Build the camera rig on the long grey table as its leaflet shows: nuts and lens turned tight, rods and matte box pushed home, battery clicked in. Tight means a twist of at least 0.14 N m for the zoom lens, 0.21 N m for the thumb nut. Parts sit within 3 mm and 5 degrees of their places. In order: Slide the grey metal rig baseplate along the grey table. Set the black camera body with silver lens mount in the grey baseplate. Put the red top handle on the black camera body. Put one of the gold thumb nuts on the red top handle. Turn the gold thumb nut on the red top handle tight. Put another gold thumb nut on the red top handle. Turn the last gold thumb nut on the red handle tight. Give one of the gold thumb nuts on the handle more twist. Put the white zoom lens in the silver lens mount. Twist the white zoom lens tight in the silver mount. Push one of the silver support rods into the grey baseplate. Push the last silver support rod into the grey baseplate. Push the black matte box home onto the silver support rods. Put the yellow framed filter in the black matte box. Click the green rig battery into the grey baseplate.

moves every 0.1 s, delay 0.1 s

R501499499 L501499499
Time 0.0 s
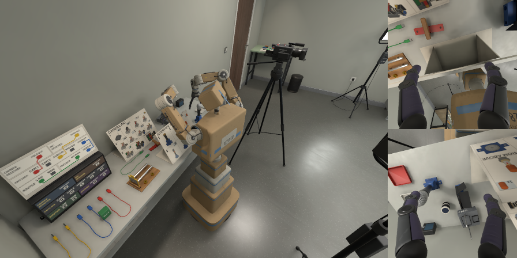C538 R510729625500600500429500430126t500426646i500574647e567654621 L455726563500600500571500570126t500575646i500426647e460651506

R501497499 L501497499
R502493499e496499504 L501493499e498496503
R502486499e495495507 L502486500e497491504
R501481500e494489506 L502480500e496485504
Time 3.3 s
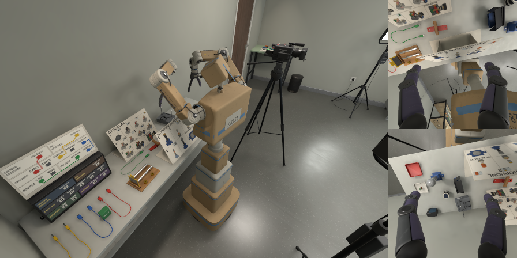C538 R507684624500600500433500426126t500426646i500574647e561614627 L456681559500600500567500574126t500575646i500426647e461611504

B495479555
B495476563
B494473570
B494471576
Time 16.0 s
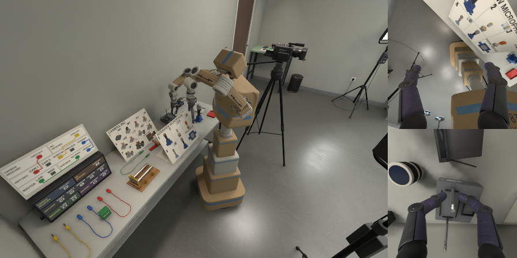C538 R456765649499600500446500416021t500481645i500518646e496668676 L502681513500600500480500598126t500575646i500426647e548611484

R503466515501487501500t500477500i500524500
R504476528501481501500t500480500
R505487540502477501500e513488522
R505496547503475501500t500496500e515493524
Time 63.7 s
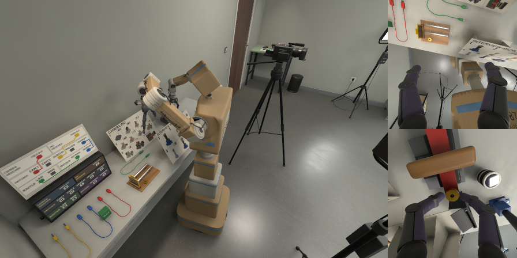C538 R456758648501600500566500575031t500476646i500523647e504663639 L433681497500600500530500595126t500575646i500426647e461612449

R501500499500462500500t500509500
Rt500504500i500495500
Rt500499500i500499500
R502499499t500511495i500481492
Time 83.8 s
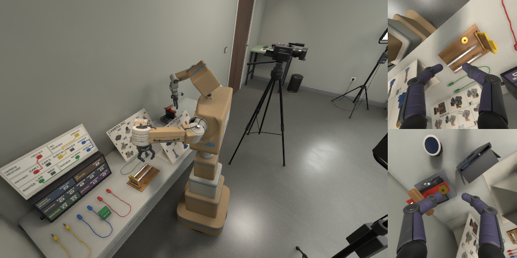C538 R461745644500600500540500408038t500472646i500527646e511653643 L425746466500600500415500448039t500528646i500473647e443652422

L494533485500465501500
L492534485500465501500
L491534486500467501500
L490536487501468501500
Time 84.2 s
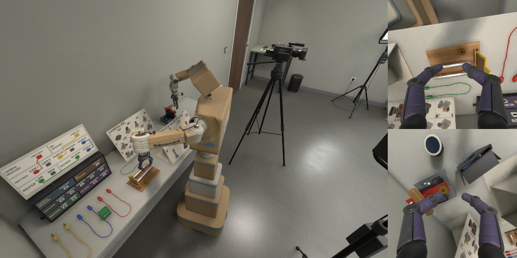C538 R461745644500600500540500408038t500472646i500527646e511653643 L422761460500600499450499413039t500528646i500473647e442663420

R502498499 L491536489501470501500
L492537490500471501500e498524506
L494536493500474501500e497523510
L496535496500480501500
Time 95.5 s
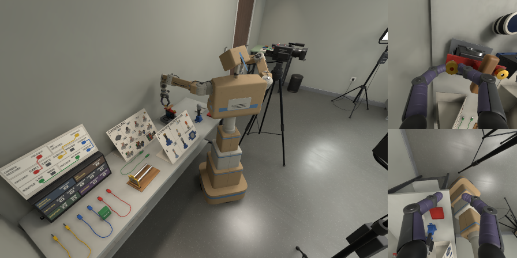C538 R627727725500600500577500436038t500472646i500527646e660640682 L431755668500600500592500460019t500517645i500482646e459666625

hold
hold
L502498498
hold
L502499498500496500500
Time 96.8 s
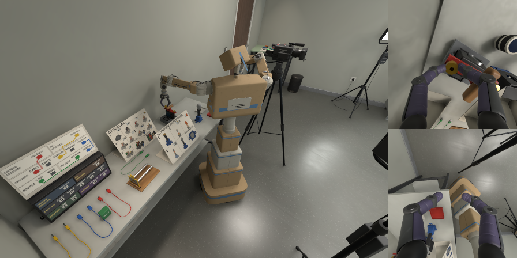C538 R627727725500600500577500436038t500472646i500527646e660640682 L431758669500600500599500490019t500517645i500482646e460669626

hold
hold
hold
L502497498500524500500
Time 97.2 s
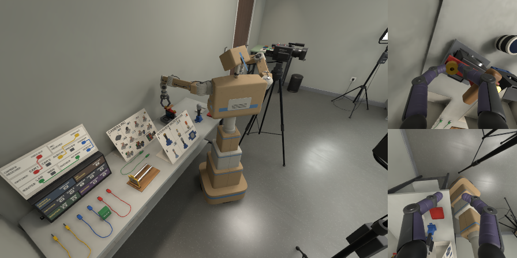C538 R627727724500600500577500436038t500472646i500527646e660640682 L431759669500600500600500490019t500517645i500482646e460670626

L502497498500549500500
L502497498500561500500
L502497498500562500500
L502497498500562500500e503499504
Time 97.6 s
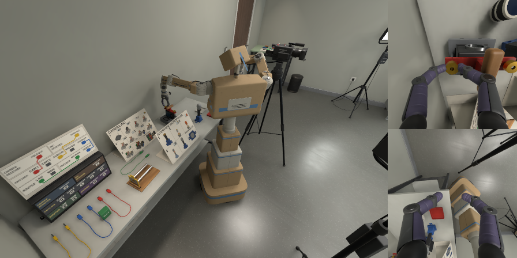C538 R627727724500600500577500436038t500472646i500527646e660640682 L432759668500600500566500425019t500517645i500482646e460667626

L502497498500563500500
L502497498500561500500e503502504
L502497498500561500500
L501497498500562500500e503504505
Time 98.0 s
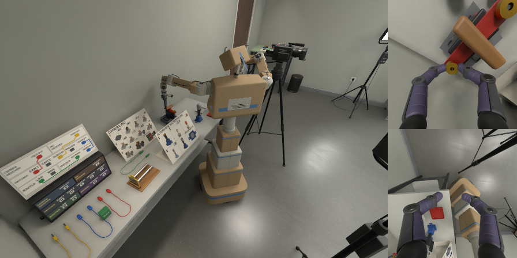C538 R627727725500600500577500436038t500472646i500527646e660640682 L431759668500600500482500402019t500517645i500482646e460667625

L502497498500561500500
L502497498500561500500e502503505
L502497499500562500500
L502497499500562500500e504502506
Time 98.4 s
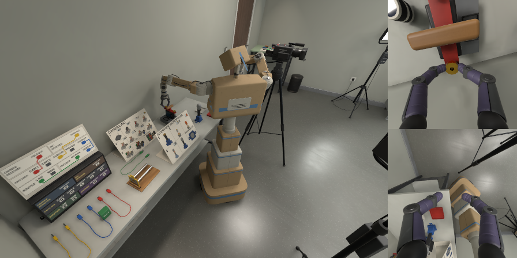C538 R627727725500600500577500436038t500472646i500527646e660640682 L431759668500600500413500450019t500517645i500482646e460667626

L502497499500562501500
L502497499500562501500e504503504
L502497499500562500500
L502497499500562500500e503504506
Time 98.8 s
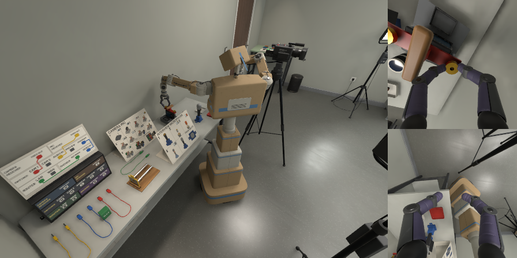C538 R627727725500600500577500436038t500472646i500527646e660640682 L431759668500600500406500535019t500517645i500482646e460667626

L503497499500561500500
L503497498500562500500e503502504
L503497498500562500500
L503497498501561500500e501503502
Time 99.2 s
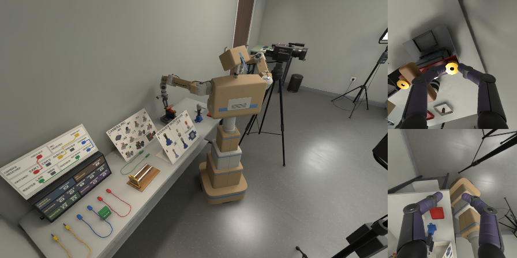C538 R627727725500600500577500436038t500472646i500527646e660640682 L431759669500600500467500595019t500517645i500482646e460667626

L503497498500561500500
L503497498500562500500e504504505
L503497498500562500500
L502497497501562500500
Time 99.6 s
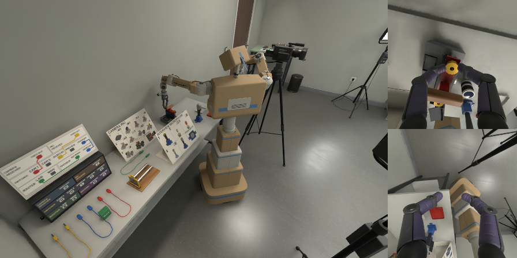C538 R627727725500600500577500436038t500472646i500527646e660640682 L431759669500600500552500586019t500517645i500482646e460667626

L502497497500558500500t500476488i500537479
L502497497500538500500t500491497i500514495
L502497498500516500500t500501500i500499500
Lt500503500i500497500
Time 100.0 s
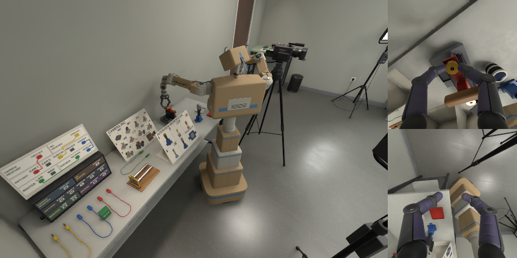C538 R627727725500600500577500436038t500472646i500527646e660640682 L431759669500600500589500545021t500519646i500481646e460665626

Lt500503500i500497500
hold
hold
L502497498500475500500t500501500i500499500
L502495498500451501500t500502500i500499500
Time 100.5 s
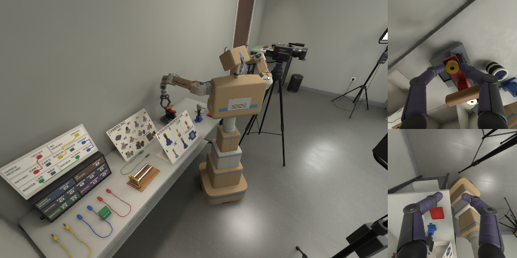C538 R627727724500600500577500436038t500472646i500527646e660640682 L431759668500600500588500547027t500522646i500478646e460665626

L502494498500439501500t500502500i500499500
L502495498500438500500i500499500
L502496498500438500500t500501500
L502498498500438500500
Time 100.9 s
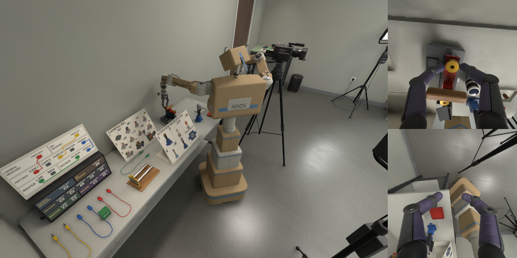C538 R627727724500600500577500436038t500472646i500527646e660640682 L431757668500600500523500597030t500523646i500477646e460668626

L502498498500437500500
L502498498500437500500
L503498498500438500500e503503505
L503498498500438500500
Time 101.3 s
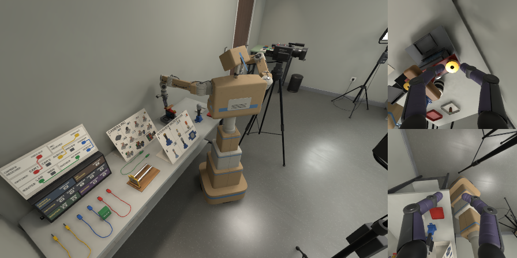C538 R627727725500600500577500436038t500472646i500527646e660640682 L431757668500600500439500579031t500524646i500477646e460670626

L503498498500438500500e503501505
L503499498500439500500
L502498498500439500500e503500505
L502498498500437500500
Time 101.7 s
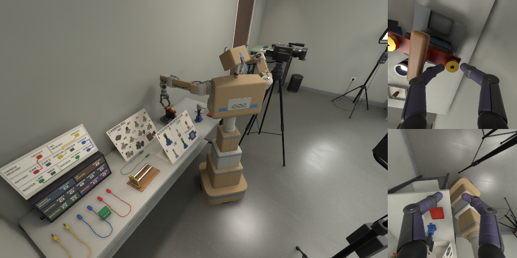C538 R627727725500600500577500436038t500472646i500527646e660640682 L431757669500600500400500504031t500524646i500477646e460671626

L503497498500438500500e503499503
L503498498500439500500
L503498498500439500500e503499504
L503499497500437500500
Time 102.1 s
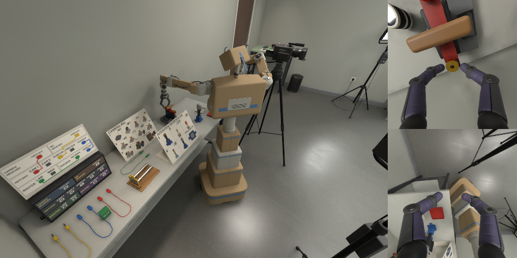C538 R627727724500600500577500436038t500472646i500527646e660640682 L431757669500600500433500426031t500524646i500477646e460670626

L502499498500438500500e504501505
L502501497500437500500
L502501499500438500500e505504506
L503502497500442500500t500496500i500504500
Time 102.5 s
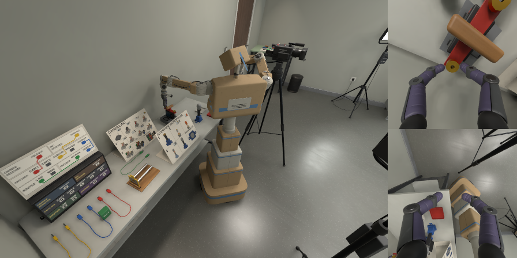C538 R627727725500600500577500436038t500472646i500527646e660640682 L431758668500600500515500401031t500524646i500477646e461671626

L503500498500462500500
L502498498500484500500t500496500i500504500
Lt500496500i500504500
L503498498t500501500i500504500
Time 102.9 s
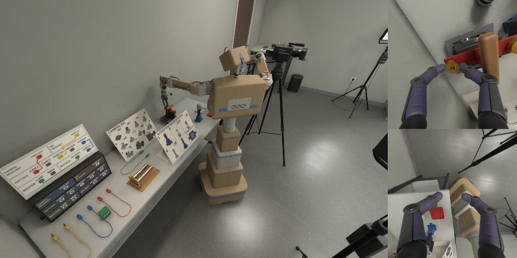C538 R627727724500600500577500436038t500472646i500527646e660640682 L431759668500600500556499417024t500521646i500480646e461672627

Lt500499500i500501500
Lt500487495i500518493
Lt500474488i500535481
L503498498500504501500t500466481i500545469
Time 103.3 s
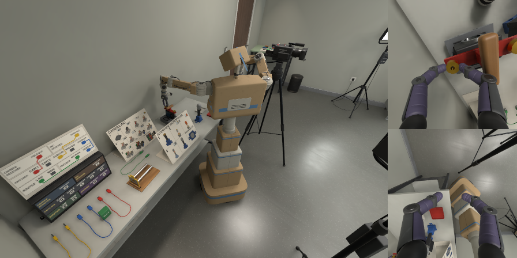C538 R627727725500600500577500436038t500472646i500527646e660640682 L431759668500600500556499417020t500519645i500482646e461672627

L503498498500524501500
L502498498500546500500
L502497498500558500500i500545470
L502497498500561500500
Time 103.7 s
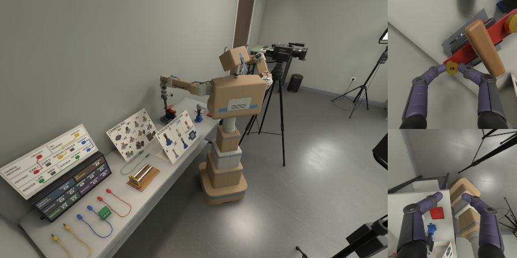C538 R627727725500600500577500436038t500472646i500527646e660640682 L431759668500600500505500400019t500518645i500483646e460671626

L502498498500561500500e503492504
L502498498500562500500
L502497498500563500500
L502497498500561500500e504502504
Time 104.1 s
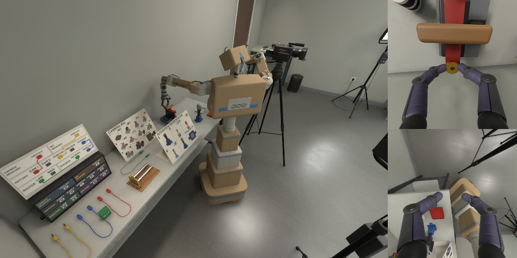C538 R627727725500600500577500436038t500472646i500527646e660640682 L431759668500600500427500432019t500518645i500483646e460667626

L502497498500562500500
L502498498500562500500e503503505
L502497498500562501500
L502497498500561501500e502503504
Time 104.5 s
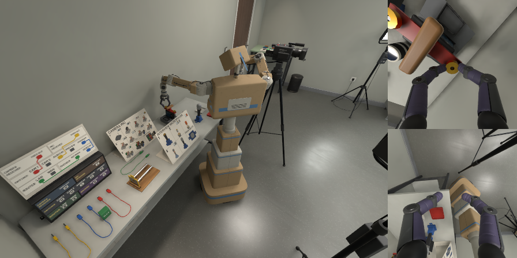C538 R627727724500600500577500436038t500472646i500527646e660640682 L431759668500600500401500513019t500518645i500483646e460667626

L502498498500562500500
L502498498500563500500e502503506
L502497498500562500500
L502497498500562500500e503503505
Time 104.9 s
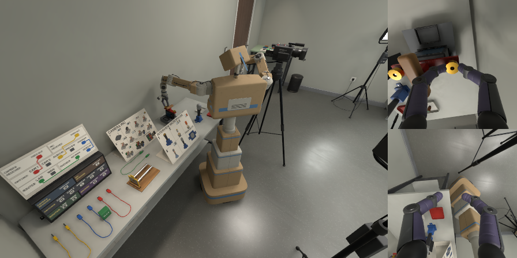C538 R627727725500600500577500436038t500472646i500527646e660640682 L431759668500600500447500585019t500518645i500483646e460667626

L502498498500562500500
L502498498501563500500e502504503
L502497498501563500500
L502498498500562500500e503501505
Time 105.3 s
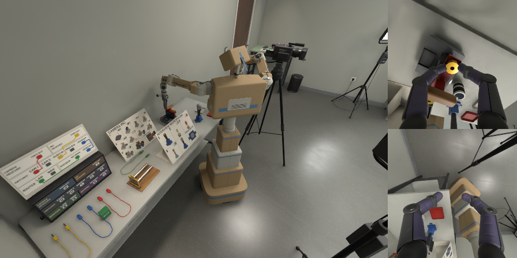C538 R627727725500600500577500436038t500472646i500527646e660640682 L431759668501600500531500595019t500518645i500483646e460667626

L502497498500562501500
L502497498501557500500t500475488i500536480
L502498498501538500500t500491497i500514495
L502497499500516500500t500501500i500499500
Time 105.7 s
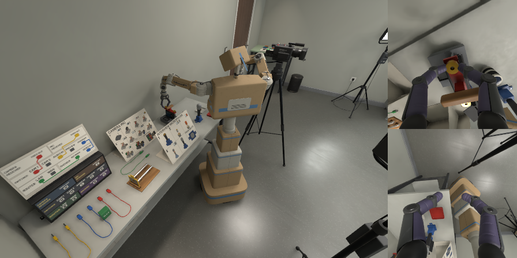C538 R627727725500600500577500436038t500472646i500527646e660640682 L431759668500600500588500548020t500518645i500482646e460665625

Lt500503500i500497500
L502498499500500500500t500503500
hold
hold
L502496498500476500500t500499500
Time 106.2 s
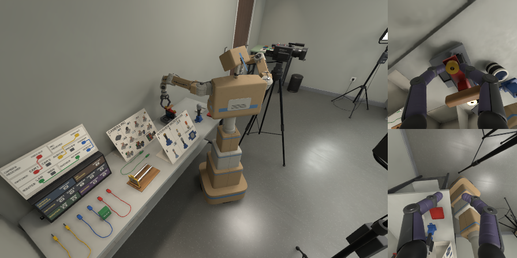C538 R627727725500600500577500436038t500472646i500527646e660640682 L431759669500600500589500545026t500522645i500479646e460665626

L502494498500451500500
L502495498500439500500
L502495498500438500500
L502497498500439500500
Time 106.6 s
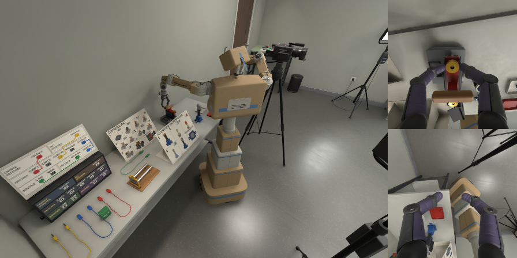C538 R627727724500600500577500436038t500472646i500527646e660640682 L431758668500600500544500590026t500521645i500479646e460667625

L502498498500438500500t500501500i500499500
L502498498500437500500
L503498498500438500500i500499500
L503498498499438500500t500501500i500499500e505503507
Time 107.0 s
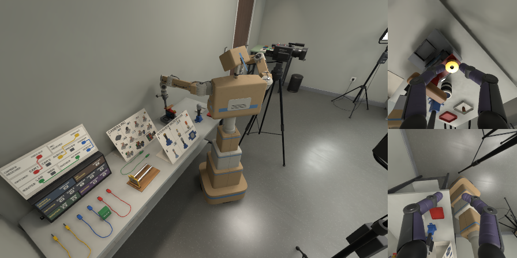C538 R627727725500600500577500436038t500472646i500527646e660640682 L431757669500600500457500591028t500522645i500478646e460671625

L502498498499439500500t500501500
L502497498500438500500t500502500e503499506
L503498497500439500500
L503498498500438500500t500501501i500499501e504500505
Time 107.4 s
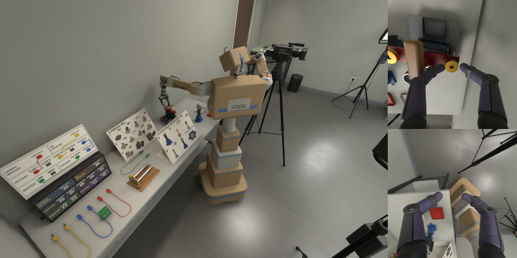C538 R627727725500600500577500436038t500472646i500527646e660640682 L431757669500600500403500526030t500523645i500477646e460670626

L503500498500437500500
L503498499500438501500e502500504
L502498497500439500500
L502497498500438500500e504500505
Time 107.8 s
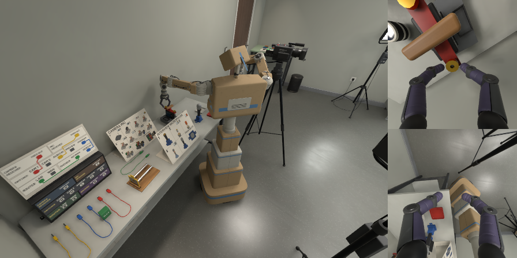C538 R627727725500600500577500436038t500472646i500527646e660640682 L431758669500600500418500442032t500524646i500476647e460671626

L502498497500437500500
L503499498500439500500e503500505
L503501497500438500500
L503501499500438500500e504503505
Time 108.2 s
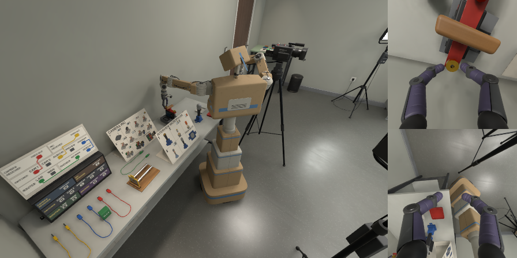C538 R627727725500600500577500436038t500472646i500527646e660640682 L431758668500600500492500400032t500524646i500476647e461671626

L502502498500441500500t500494500i500506500
L502500498500463501500
L503499497500484500500t500494500i500506500
Lt500498499i500503499
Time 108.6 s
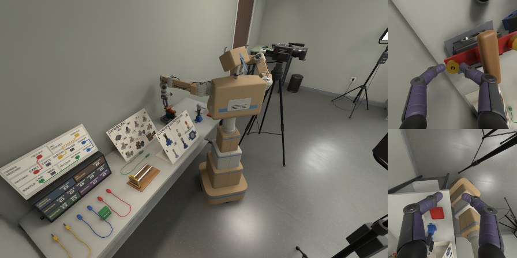C538 R627727725500600500577500436038t500472646i500527646e660640682 L431759668500600499556500417024t500520647i500480647e461672626

Lt500486495i500520492
Lt500474488i500537480
L502498499501505501500t500466481i500547469
L502498499501525501500i500546469
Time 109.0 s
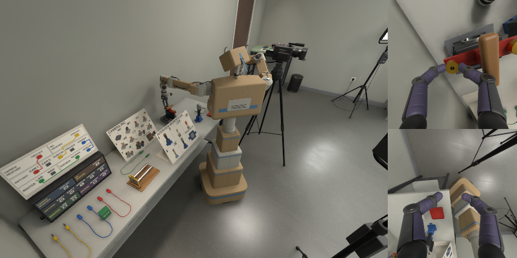C538 R627727725500600500577500436038t500472646i500527646e660640682 L431759668500600500556499417020t500518646i500482646e460672626

L502498498500547500500
L503497499500559500500i500545470
L503497499500561500500
L502497498500562500500e503492505
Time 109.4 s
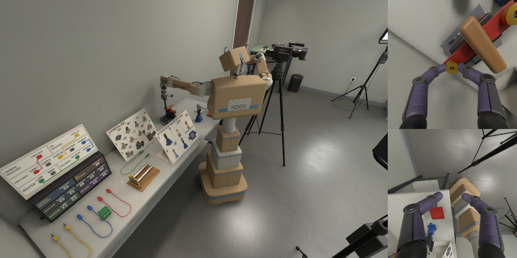C538 R627727725500600500577500436038t500472646i500527646e660641682 L431759668500600500494500400019t500518646i500482646e460670626

L503497498500562500500
L503498498500562500500
L503497498500563500500e503500504
L503497498500561500500
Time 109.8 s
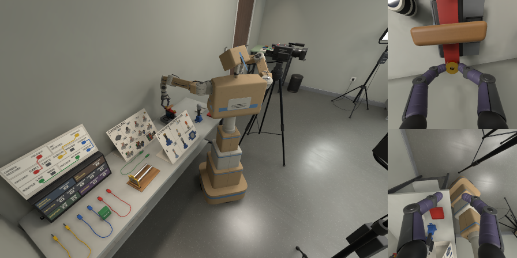C538 R627727725500600500577499436038t500472646i500527646e660640682 L431759668500600500420500441019t500518646i500482646e460667626

L502498498500562500500e504503505
L502497498500561500500e504504505
L502497498500561501500
L502498498500562501500e503502504
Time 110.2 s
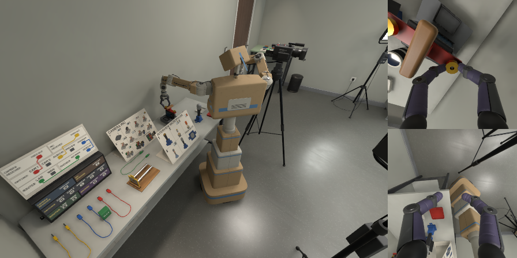C538 R627727724500600500577500436038t500472646i500527646e660640682 L431759669500600500403500524019t500518646i500482646e460667626

L502497498500561500500
L502498498500563500500e504503505
L502498498500562500500
L502497498500562500500e503504504
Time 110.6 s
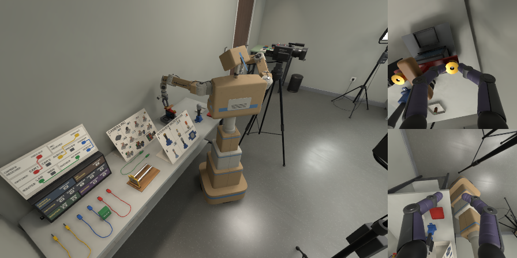C538 R627727725500600500577500436038t500472646i500527646e660640682 L431759669500600500457500590019t500517646i500482646e460667626

L502497498500562500500
L501498498501563500500e502504502
L501497498501562500500i500546469
L501498498500562500500
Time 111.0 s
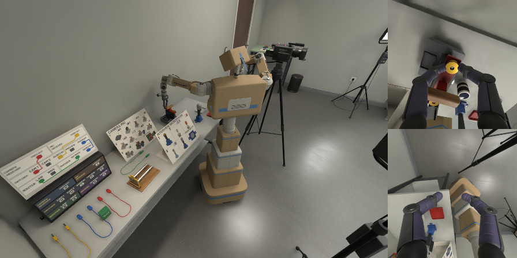C538 R627727725500600500577500436038t500472646i500527646e660640682 L431759668500600500541500591019t500518646i500482646e460667626

L502498498500558500500t500474487i500537479
L502497498500538500500t500491497i500514495
L501497498501516500500t500501500i500499500
Lt500503500i500497500
